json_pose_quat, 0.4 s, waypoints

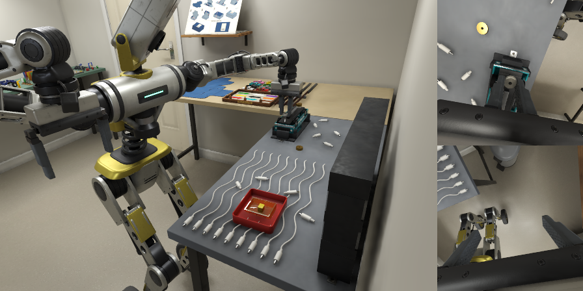R 296 -338 258, 0 0 -100, 0 -100 0, 110. L 349 437 114, 0 0 -100, -99 -15 0, 20. Base. Camera 825 -531 510, -59 68 -45, 78 63 -7
{"right": {"position": [0.296, -0.338, 0.258], "rotation": [0.000, 1.000, 0.000, 0.000], "gripper": 0.110}, "left": {"position": [0.349, 0.437, 0.114], "rotation": [0.001, 0.757, -0.653, 0.000], "gripper": 0.020}, "base": [0.000, 0.000, 0.000]}

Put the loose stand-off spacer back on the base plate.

{"left": {"position": [0.348, 0.439, 0.108], "rotation": [0.000, 0.757, -0.653, -0.002], "gripper": 0.016}}
